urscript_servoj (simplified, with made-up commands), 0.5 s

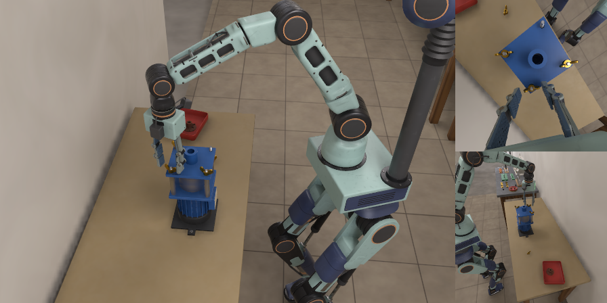R joints 15 28 14 87 -8 66 133, 558 -43 279, -1 -1 -100, -75 66 0, 53. Torso joints 357. Base. Camera 649 969 1212, -19 -72 -66, -97 25 0
servoj([0.2579, 0.4972, 0.2527, 1.5136, -0.1369, 1.1546, 2.3126])
rq_move(157)
set_torso([0.357])
set_base([0.000, 0.000, 0.0000])

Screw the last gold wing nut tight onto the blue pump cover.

servoj([0.3763, 0.3780, 0.2978, 1.4462, -0.1147, 1.3358, 2.1003])
